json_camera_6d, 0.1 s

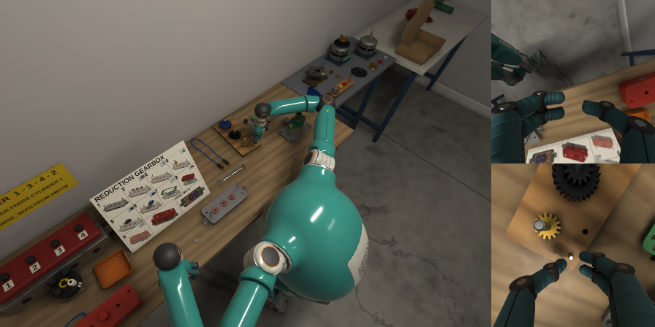R 60 -131 1507, -7 47 88, 28 -84 47, 18, tips 0 -18 146, 12 17 146, -12 17 147. L -211 385 947, -1 59 81, -93 29 -22, 22, tips 0 20 129, 12 -19 130, -12 -19 130. Base. Camera 1195, 2 -59 -81
{"right": {"position": [0.060, -0.131, 1.507], "rotation": [-0.959, -0.276, 0.072, 0.276, -0.836, 0.474], "gripper": 0.018, "thumb": [0.000, -0.018, 0.146], "index": [0.012, 0.017, 0.146], "middle": [-0.012, 0.017, 0.147]}, "left": {"position": [-0.211, 0.385, 0.947], "rotation": [0.365, 0.756, -0.543, -0.931, 0.288, -0.224], "gripper": 0.022, "thumb": [0.000, 0.020, 0.129], "index": [0.012, -0.019, 0.130], "middle": [-0.012, -0.019, 0.130]}, "base": [0.000, 0.000, 0.000]}

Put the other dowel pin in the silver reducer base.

{"right": {"position": [0.061, -0.122, 1.517], "rotation": [-0.959, -0.275, 0.073, 0.276, -0.836, 0.474], "gripper": 0.017, "thumb": [0.000, -0.018, 0.146], "index": [0.012, 0.017, 0.146], "middle": [-0.012, 0.016, 0.147]}, "left": {"position": [-0.212, 0.385, 0.947], "rotation": [0.363, 0.757, -0.543, -0.932, 0.285, -0.225], "gripper": 0.022, "thumb": [0.000, 0.020, 0.129], "index": [0.012, -0.019, 0.130], "middle": [-0.012, -0.018, 0.130]}, "base": [0.000, 0.000, 0.000]}
